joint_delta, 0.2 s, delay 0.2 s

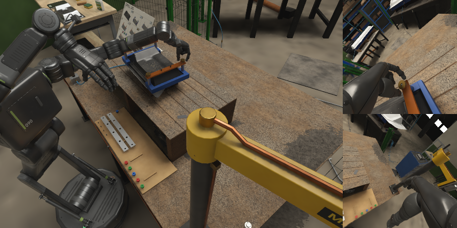R joints 130 3 -80 71 -90 101 -111, 431 71 638, 0 0 -100, 100 0 0, 96, tips 15 -12 123, 21 106 124, 4 106 125, -13 107 122, -28 104 102. L joints 82 58 -53 56 42 -85 42, 546 633 398, -1 0 -100, -58 -81 0, 7, tips -2 -32 125, 31 -64 125, 6 -44 74, -10 -41 65, -21 -40 59. Torso joints 377. Base. Camera 885 -399 1090, -27 63 -73, 94 33 -5

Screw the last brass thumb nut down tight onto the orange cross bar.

L500500500500500500500507t519504499i484496500m500500500r500500500l500500500 B500500500
